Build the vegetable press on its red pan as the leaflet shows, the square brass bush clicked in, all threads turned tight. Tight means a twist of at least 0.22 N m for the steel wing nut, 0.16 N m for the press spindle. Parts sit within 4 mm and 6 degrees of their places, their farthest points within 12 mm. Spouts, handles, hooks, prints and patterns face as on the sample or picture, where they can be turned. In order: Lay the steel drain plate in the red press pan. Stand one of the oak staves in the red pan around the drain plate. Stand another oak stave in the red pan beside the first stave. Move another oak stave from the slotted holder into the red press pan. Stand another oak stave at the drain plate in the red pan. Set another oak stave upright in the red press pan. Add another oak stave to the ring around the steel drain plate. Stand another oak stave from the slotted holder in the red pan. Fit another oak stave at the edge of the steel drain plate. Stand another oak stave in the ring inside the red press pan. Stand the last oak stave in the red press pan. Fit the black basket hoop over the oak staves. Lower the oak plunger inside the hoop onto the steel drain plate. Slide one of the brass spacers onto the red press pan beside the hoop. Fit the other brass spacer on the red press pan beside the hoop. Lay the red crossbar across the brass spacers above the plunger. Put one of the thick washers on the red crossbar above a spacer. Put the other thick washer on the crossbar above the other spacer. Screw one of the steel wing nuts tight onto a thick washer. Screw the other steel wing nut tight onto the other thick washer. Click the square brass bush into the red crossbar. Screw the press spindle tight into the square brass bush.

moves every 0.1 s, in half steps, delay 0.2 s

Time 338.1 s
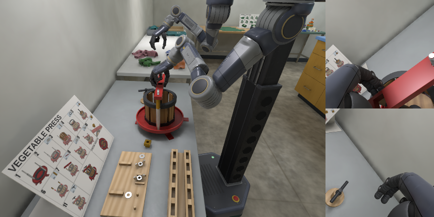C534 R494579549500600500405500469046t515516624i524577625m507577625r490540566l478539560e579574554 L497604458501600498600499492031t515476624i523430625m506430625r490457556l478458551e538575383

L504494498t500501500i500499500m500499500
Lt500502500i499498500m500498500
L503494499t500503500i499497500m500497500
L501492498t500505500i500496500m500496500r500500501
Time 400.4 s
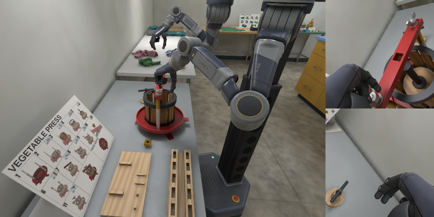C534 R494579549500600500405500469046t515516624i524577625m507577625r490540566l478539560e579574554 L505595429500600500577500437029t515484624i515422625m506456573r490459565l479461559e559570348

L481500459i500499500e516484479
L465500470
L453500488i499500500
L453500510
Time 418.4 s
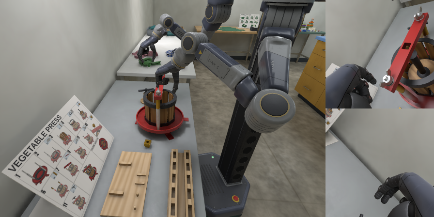C534 R477588507500600500401500485046t515516624i524577625m507577625r490540566l478539560e558584541 L506588416500600500579500439039t515484624i512405624m506456574r490460566l479461559e567565339

R476526398501510503500e440498468 L521464406500476500500
R477528401501510503500e438496464 L523464403500476500500
R480530400499510502500e439494458 L526468402500476500500
R482532400500510500500e441492451 L531472403500476500500
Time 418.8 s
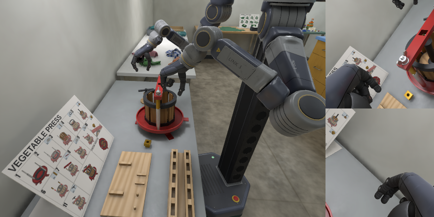C534 R471594484500600500400500492046t515516624i524577625m507577625r490540566l478539560e546584535 L510581397500600500588500452030t515484624i515422625m506456574r490460566l479461559e581563334

R485532399500510500500e444492446 L535480403498476499500
R491534398499510502500e448492441 L538492403498476499500
R495536399499510502500e453490440 L538502403500478500500
R496538401499508502500e458488436 L534506408500480500500
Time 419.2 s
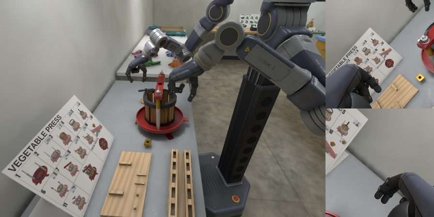C534 R467601462500600501400500500046t515516624i524577625m507577625r490540566l478539560e532582525 L517576376500600500595500469030t515484624i515422625m506456574r490460566l479461559e600561333

R500542402497508501500e464488431 L531508417500482500500
R503544404497508501500 L528508425498486499500
R507546406499508502500 L523506436498488499500
R510550406499508502500 L519504446500488500500
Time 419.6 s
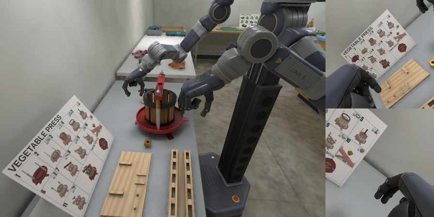C534 R466611440500600500400500507046t515516624i524577625m507577625r490540566l478539560e523580511 L524578356499600500599501483030t515484624i515422625m506456574r490460566l479461559e616563339

R515554409500508500500 L515504455500490500500
R520558415500506500500e494484422 L513502466498494499500e504508508
R527566427499506502500e502486427 L510500478498496499500e496514509
R532574437499508502500e514494432 L506500487500496500500e493516510
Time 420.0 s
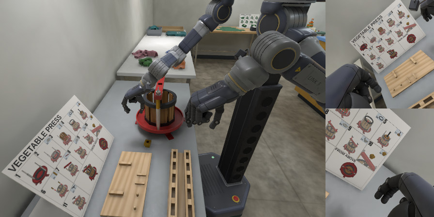C534 R469624417500600501401500514046t515516624i524577625m507577625r490540566l478539560e519576489 L528579343500600500600500492030t515484624i515422625m506456574r490460566l479461559e622564343

R536578459e521504449 L505500496e495510504
R540576483498504499500e524512470
R537568505498504499500
R533558519
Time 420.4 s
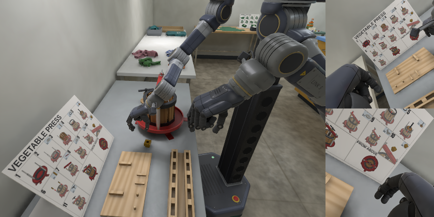C534 R475639407500600501402500518046t515516624i524577625m507577625r490540566l478539560e522576479 L529580341500600501600500493030t515484624i515422625m506456574r490460566l479461559e621567345

R528546523
R521534523 L501498503
R513524516
R509516511
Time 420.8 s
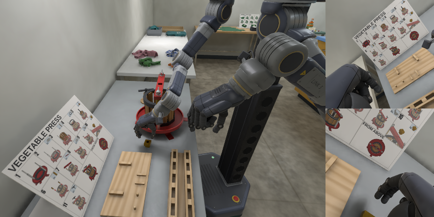C534 R481651410500600500402500519046t515516624i524577625m507577625r490540566l478539560e526580479 L529579341500600500600500493030t515484624i515422625m506456574r490460566l479461559e621567345

R504506508500502500500
hold
hold
hold
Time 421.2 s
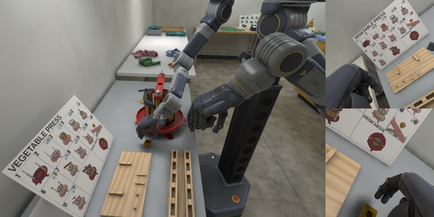C534 R483654412500600500402500520046t515516624i524577625m507577625r490540566l478539560e528582481 L529579341500600500600500493030t515484624i515422625m506456574r490460566l479461559e621567345

hold
hold
L501498506
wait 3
R502514504
R501530503
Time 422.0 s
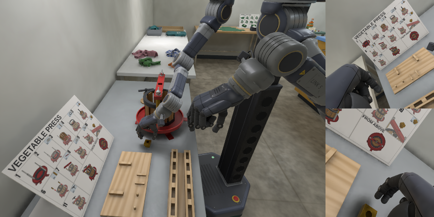C534 R483654412500600500402500520046t515516624i524577625m507577625r490540566l478539560e528582481 L529579341500600500600500493030t515484624i515422625m506456574r490460566l479461559e621567345

R501536503
R501530503t500504500i500496500m500496500
R502518501t500505500i500495500
R502506501m500495500
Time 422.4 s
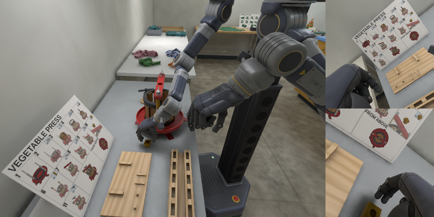C534 R483659412500600500402500520046t515516624i524577625m507577625r490540566l478539560e529582479 L529579341500600500600500493030t515484624i515422625m506456574r490460566l479461559e621567345

R502502501499498502500t500504500i500495500m500495500
Rt500503500i500495500
R502500504t500503500m500496500
R501500503t500503500i500495500m500495500
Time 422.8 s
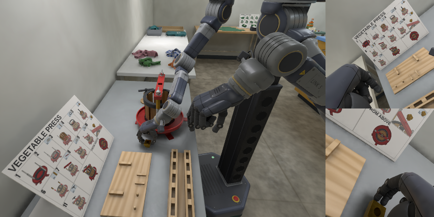C534 R483662412500600500402500519036t515521624i524572625m507572625r490540566l478539560e530582478 L529579341500600500600500493030t515484624i515422625m506456574r490460566l479461559e621567345

R501502503t500503500i500495500
Rt500499500i500499500m499500500
Rt501515497i499494498m499494498r500500499l501501499
Rt503531490i498487496m499487495r500500497l501500497
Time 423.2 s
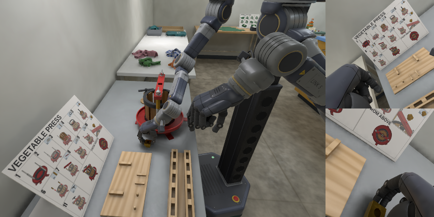C534 R483662412500600500402500519029t515523624i524567626m507567625r490540566l478539560e530582478 L529579341500600500600500493030t515484624i515422625m506456574r490460566l479461559e621567345

Rt504541482i498481493m500482491
Rt504539483i498481493m500482492r500500497l501500497
Rt504540482i497479492m499480491r500500497l501500497
R502490501t504539483
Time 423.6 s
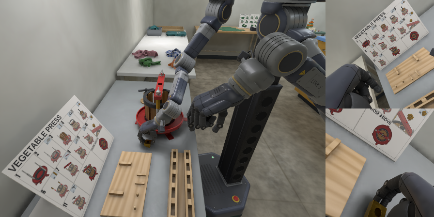C534 R483662412500600500402500519026t515526624i524567625m507567625r490540563l479539557e530582478 L529579341500600500600500493030t515484624i515422625m506456574r490460566l479461559e621567345

R504480501r500500497l500500498
R513480494500494500500r500500497l500500498
R525484488500486500500
R538482482500478500500r500501497l500501498e498502513
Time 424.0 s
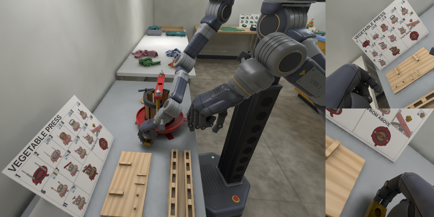C534 R483660412500600500402500519025t515526624i522567625m505566625r490540560l479539554e530582479 L529579341500600500600500493030t515484624i515422625m506456574r490460566l479461559e621567345

R549478477500472500500e499504516
R554476473500466500500
R555476474500462500500
R552474479500462500500r499501499l500501499
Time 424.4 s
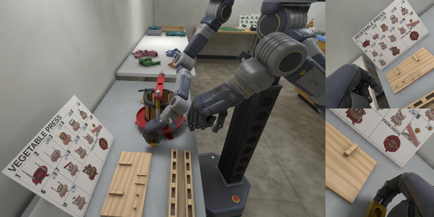C534 R492656407500600500400500501025t515526624i522567625m505566625r490541557l479540552e530583482 L529579341500600500600500493030t515484624i515422625m506456574r490460566l479461559e621566345

R550472483500462500500
R546472485500462500500
R545472489500462500500r500502499l500501500
R540470493498462499500e494502527
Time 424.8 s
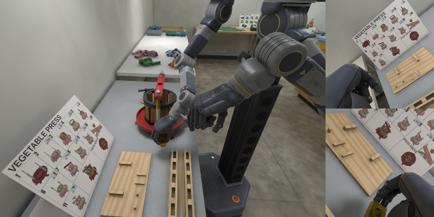C534 R503651402500600500404500472025t515526624i522567625m505566625r490542556l478541551e531585487 L529579341500600500600500493030t515484624i515422625m506456574r490460566l479461559e621567345

R537470495498462499500e491498528
R533470500500462500500e493498529
R531470504500462500500e493498529
R529468507500462500500e487494530
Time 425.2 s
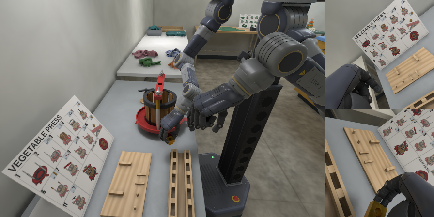C534 R512644400499600500418500443025t515526624i522567625m505566625r490543556l478542551e530586495 L529579341500600500600500493030t515484624i515422625m506456574r490460566l479461559e621566345

R524466511500462500500
R520466513500462500500
R518466517500462500500
R516466520501462498500
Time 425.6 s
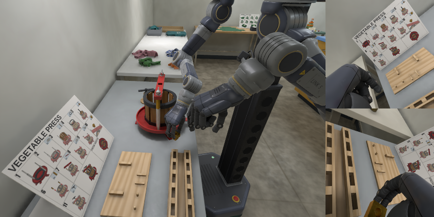C534 R517638402499600500435499424025t515526624i522567625m505566625r490543556l478542551e529585500 L529579341500600500600500493030t515484624i515422625m506456574r490460566l479461559e621567345

R513466523501462498500e462468532
R511464527500462500500t503539482m500481492e459462533
R508464527500462500500e459458533
R507464529501462498500e459452530
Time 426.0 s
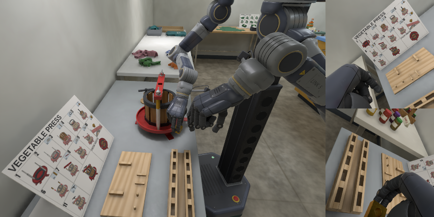C534 R520631406499600500460500408025t515526624i522566625m505566625r490543556l478542551e523580508 L529579341500600500600500493030t515484624i515422625m506456574r490460566l479461559e621567345

R506464530501462498500e459446530
R502462533498464499500e459442530
R501464534498464499500
R500464536500462500500
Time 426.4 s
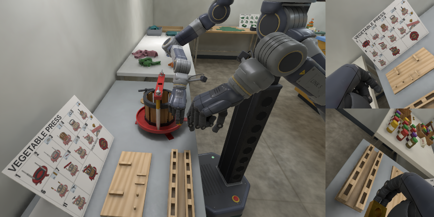C534 R521623412500600500487500401025t515526624i523567625m506567625r490543556l478542551e514570515 L529579341500600500600500493030t515484624i515422625m506456574r490460566l479461559e621566345

R499462535500460500500
R497464537501462498500
R496464538501462498500
R495462540500462500500
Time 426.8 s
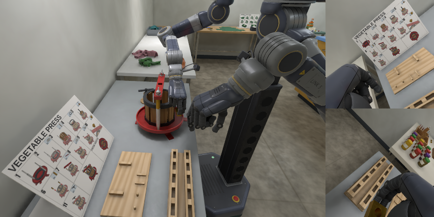C534 R520615420500600500519500402025t514526624i523567625m506567625r490543556l478542551e506554522 L529579341500600500600500493030t515484624i515422625m506456574r490460566l479461559e621567345

R494462542500462500500
R492464541500462500500
R490466541501460498500
R489466543501460498500
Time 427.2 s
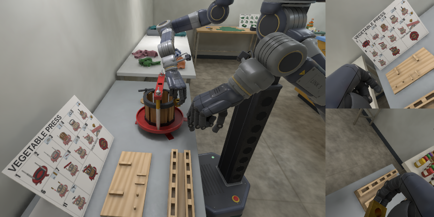C534 R519608428500600499543500410025t514526624i523567625m506567625r490543556l478542551e505549526 L529579341500600500600500493030t515484624i515422625m506456574r490460566l479461559e621567345

R486466543500462500500
R486468543500462500500e496478507
R484468542500462500500
R481470543500462500500
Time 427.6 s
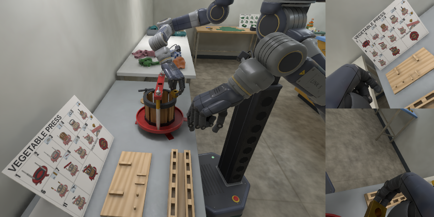C534 R516600436500600499567499426025t514526624i523567625m506567625r490543556l478542551e505546530 L529579341500600500600500493030t515484624i515422625m506456574r490460566l479461559e621567345

R479472543502462501500
R475474541502462501500
R475474538500462500500
R473478537501462498500e489478488
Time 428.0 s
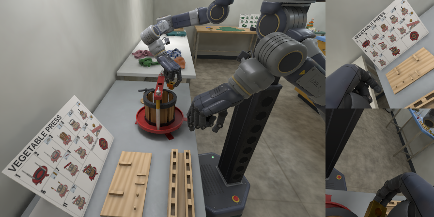C534 R511594445500600499586500448025t514526624i523567625m506567625r490543556l478542551e504542530 L529579341500600500600500493030t515484624i515422625m506456574r490460566l479461559e621567345

R471482536501464498500e489476488
R471486533502468501500e491480489
R471488529502472501500e492484487
R473492523502476501500e491486485
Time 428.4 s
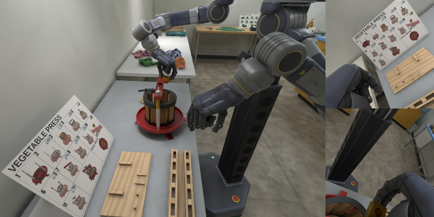C534 R505590453501600499596499474025t514526624i523567625m506567625r490543556l478542551e502538529 L529579341500600500600500493030t515484624i515422625m506456574r490460566l479461559e621567345

R476496518500480500500e493488488
R483500515500486500500i499479493m499479491
R488504511502490501500
R496510507
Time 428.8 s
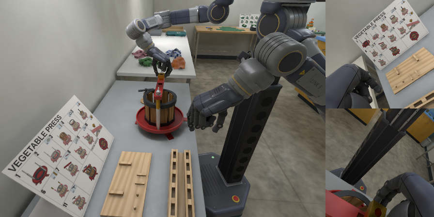C534 R499589458501600500600499490025t514526624i523567625m506567625r490543556l478542551e501535526 L529579341500600500600500493030t515484624i515422625m506456574r490460566l479461559e621567345

R501512503
R502508501
Rt506539483i496481493m498479490
hold
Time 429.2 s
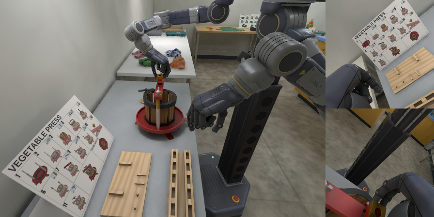C534 R497591458500600500600500494025t513526624i525566625m507567625r490543556l478542551e500535525 L529579341500600500600500493030t515484624i515422625m506456574r490460566l479461559e621567345

hold
R503500502498504499500
R503500502497510498500
R503500502499512497500
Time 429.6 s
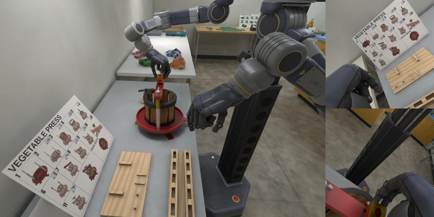C534 R497591458500600500600500493025t514526624i524566625m505567625r490543556l478542551e500536525 L529579341500600500600500493030t515484624i515422625m506456574r490460566l479461559e621567345

R503502502499510497500
R503504502t507540483i497480493
R502506501
R502510501
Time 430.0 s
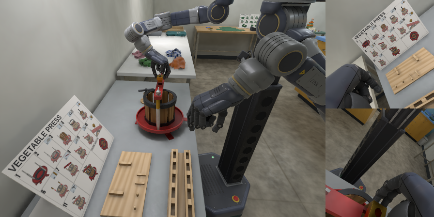C534 R498592458502600499599497486025t514526624i524566625m505567625r490543556l478542551e501537527 L529579341500600500600500493030t515484624i515422625m506456574r490460566l479461559e621567345

R502514501
R503516502
R503518502
R501518503t503540482i498479492m501481491
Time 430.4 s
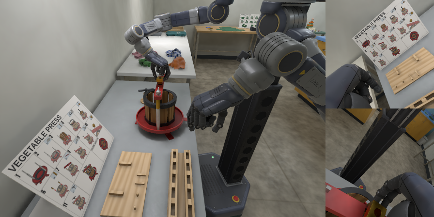C534 R498595458502600499599498486025t516526624i523566625m505566625r490543556l478542551e502539527 L529579341500600500600500493030t515484624i515422625m506456574r490460566l479461559e621567345

R502522504e499504497
R502522504
hold
hold
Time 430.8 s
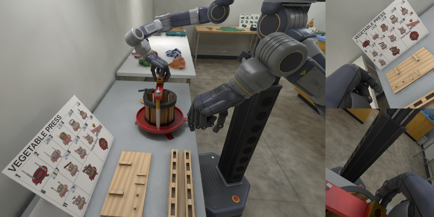C534 R498598458502600499599498486025t515524624i525565625m507565624r490543556l478542551e502540526 L529579341500600500600500493030t515484624i515422625m506456574r490460566l479461559e621567345

hold
R503506502
R502512501t507541482i496481493
R501516503
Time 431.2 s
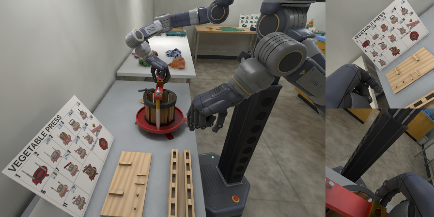C534 R498599458502600499599498486025t514525624i525565625m507566624r490543556l478542551e502540526 L529579341500600500600500493030t515484624i515422625m506456574r490460566l479461559e621567345

R501520503
R502524501
R501526503
R501526503
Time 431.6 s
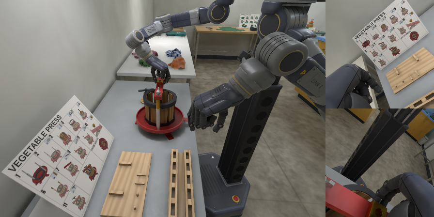C534 R498599458502600499599498486025t515525624i524565625m507565624r490543556l478542551e502541526 L529579341500600500600500493030t515484624i515422625m506456574r490460566l479461559e621567345

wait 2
R501512503t504535487i498485495m498486495
R501502503t503527491i498489497m499489497l500500499
R501496503t502518495i499493498m499493499
R501492503t502514497i499494499m500494499
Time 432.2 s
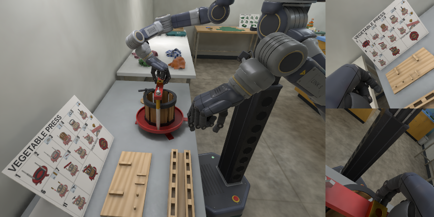C534 R498600458502600499599498486025t515524624i524565625m507565623r490543556l478542551e502541526 L529579341500600500600500493030t515484624i515422625m506456574r490460566l479461559e621567345

R502490501t501511498i499495499m500495499
R502486501t501508498i499496499m500496499
Rt501507499i499496499l501500501
Rt501506499i499497499m499496498r500499501
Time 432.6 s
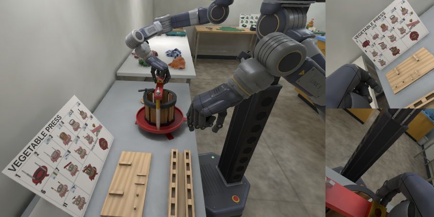C534 R498599458503600499599497486027t515524624i524566625m507567625r490543556l478542550e502541526 L528579341500600500600500493030t515484624i515422625m506456574r490460566l479461559e621567345

Rt501505499r500499502l501499502
Rm500497499r500499503l501499503
Rt500503499i500498499m500498499l500499501
Rt500501500i500499500m500499500r500500499l500500499
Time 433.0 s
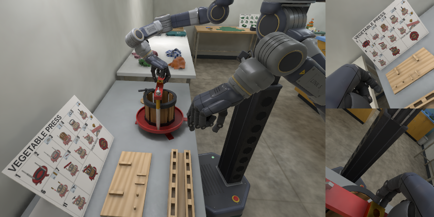C534 R498598458502600499599497486029t515523624i523567625m506567625r490542558l478541552e502541526 L529579341500600500600500493030t515484624i515422625m506456574r490460566l479461559e621567345

R501496503t500499500i500501500m500501500
Rt500498500i500502500m500502500l500501499
R503496502t500497500i500503500m500503500
Rt500495500i500504500m500504500
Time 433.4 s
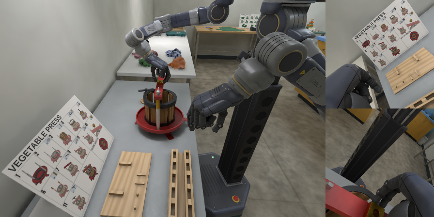C534 R498597458502600499599497486031t515522625i524568625m506569626r490542557l478541551e502540526 L529579341500600500600500493030t515484624i515422625m506456574r490460566l479461559e621567345

R501496503t500494500i500508500m500508500r500500503l501498502e499492502
R501486503i500507500r500499504l501498503e497486501
R502474501t500498500l501498506
R503462502r500497504
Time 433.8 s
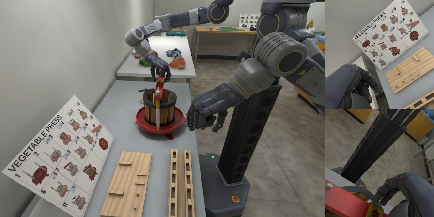C534 R498596458502600499599498486042t515517624i524574625m507575626r490542558l478540552e502540527 L529579341500600500600500493030t515484624i515422625m506456574r490460566l479461559e621567345

R503456502r500498504
R502460501l500500502
R502472501r500500502l500500502
R502486501r500500502
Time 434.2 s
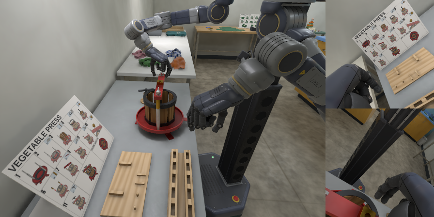C534 R498588458502600499599498486046t515516624i524577625m507578625r490539563l479539558e501536527 L529579341500600500600500493030t515484624i515422625m506456574r490460566l479461559e621567345

hold
Rr500501501
Rr500501501
hold
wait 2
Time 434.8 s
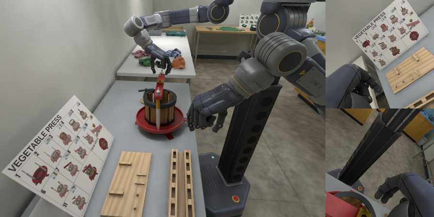C534 R498586458502600499599498486046t515516624i524577625m507578625r490540566l478539559e501535527 L529579341500600500600500493030t515484624i515422625m506456574r490460566l479461559e621567345

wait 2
Ri500502500m500499500
Rt500494501i498509502m499489495
Rt500484501i495519501m498474479
Rt500476499i494524498m499468460
Rt501478498i494519497m501479461
Ri496511497m501491473
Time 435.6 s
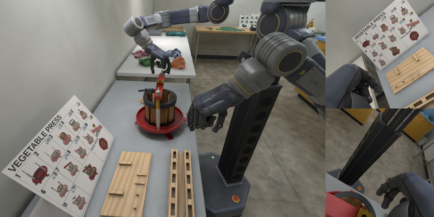C534 R498586458502600499599497486057t514502626i519595627m505552605r490540566l478539559e501535527 L529579341500600500600500493030t515484624i515422625m506456574r490460566l479461559e621567345

Rm501499487
Rm500500493
Rm500500496
hold
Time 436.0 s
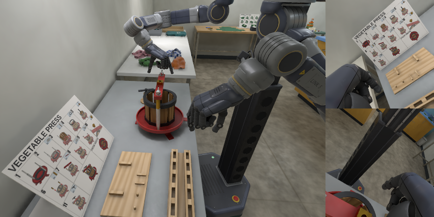C534 R498586458502600499599497486071t515488623i516606624m506544577r490540566l478539559e501535527 L529579341500600500600500493030t515484624i515422625m506456574r490460566l479461559e621567345

hold
hold
R497500512500504500500t500508501i500490502e504494512
R489498524500510500500t500516501i500482502e507492522
R479500539500516500500t500515501e514498533
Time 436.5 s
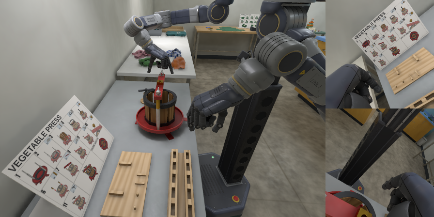C534 R497586459502600499599498485069t515490623i515604624m506543574r490540566l478539559e501534528 L529579341500600500600500493030t515484624i515422625m506456574r490460566l479461559e621567345

R469504551500522500500t499512500i499488500e522504543
R460514560500530500500t499513500i499489500e525506545
R455522561500534500500t500514500i500488500e526506544
R453532557502536501500t500513500i500488500
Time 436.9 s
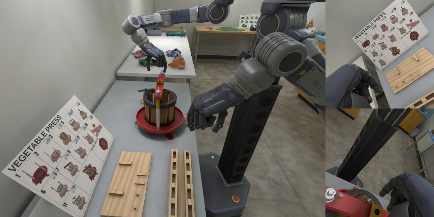C534 R491587469502600499595497468042t515507624i515585625m506543574r490540566l478539559e505535536 L529579341500600500600500493030t515484624i515422625m506456574r490460566l479461559e621567345

R453540550502536501500t500510500i500490500
R457548543501536503500t500507500i500495500
R461554541501536503500t500502500i500496500
R465556542502536501500t500498500
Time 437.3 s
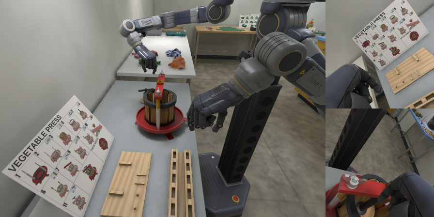C534 R481594479502600499585498447023t515520625i515573626m506543574r490540566l478539559e509537542 L529579342500600500600500493030t515484624i515422625m506456574r490460566l479461559e621567345

R470556542500536500500t500501499i500495499m500500499r500500499l500500499e519522515
R475558546499536502500t500502500i500499500m500501500r499500500l501500500
R481556550501536503500t500503499i500497499m500500499r500500499
R486554553502534501500t500502500i500498500m500500498r500500498l500500499
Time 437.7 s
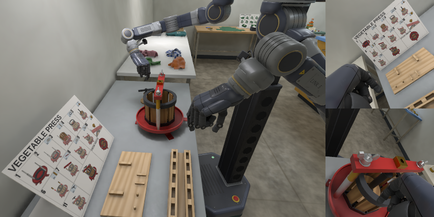C534 R473607488501600499567498426020t515522624i515569625m506543574r490540566l478539559e514543546 L529579341500600500600500493030t515484624i515422625m506456574r490460566l479461559e621567345

R491552557502534501500t500500501i500501500m500500501r500500501l500500501
R496552560502536501500t500500501r500500501l500500501e540524524
R500550562501536503500e541520525
R504544560499532502500e539520521
